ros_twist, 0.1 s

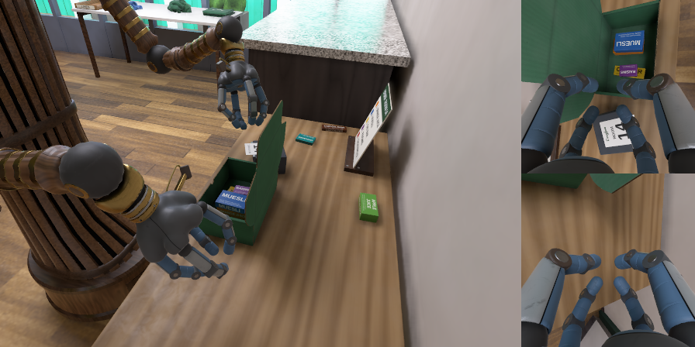R 849 -416 967, 53 25 -81, 65 -73 20, 36, tips 0 -29 179, 27 0 178, 0 27 178, -27 0 178. L 763 36 1029, 38 -50 -78, -74 -67 7, 48, tips 0 32 179, 34 0 179, 0 -36 179, -33 0 179. Base. Camera 1023 -759 1465, -20 77 -60, 96 28 3

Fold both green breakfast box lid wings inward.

right_twist: {linear: {x: 0.032, y: 0.111, z: 0.079}, angular: {x: 0.52, y: 0.42, z: 0.13}}
right_gripper: {position: 0.026}
right_thumb: {thumb_x: 0.000, thumb_y: 0.000, thumb_z: 0.000}
right_index: {index_x: 0.009, index_y: 0.000, index_z: 0.006}
right_middle: {middle_x: 0.000, middle_y: 0.000, middle_z: 0.000}
right_ring: {ring_x: 0.000, ring_y: 0.000, ring_z: 0.000}
left_twist: {linear: {x: 0.135, y: 0.174, z: 0.023}, angular: {x: -0.40, y: 0.40, z: -0.07}}
left_gripper: {position: 0.036}
left_thumb: {thumb_x: 0.000, thumb_y: 0.000, thumb_z: 0.000}
left_index: {index_x: 0.000, index_y: 0.000, index_z: 0.000}
left_middle: {middle_x: 0.000, middle_y: 0.000, middle_z: 0.000}
left_ring: {ring_x: 0.010, ring_y: 0.000, ring_z: -0.003}
cmd_vel: {linear: {x: 0.000, y: 0.000}, angular: {z: 0.00}}
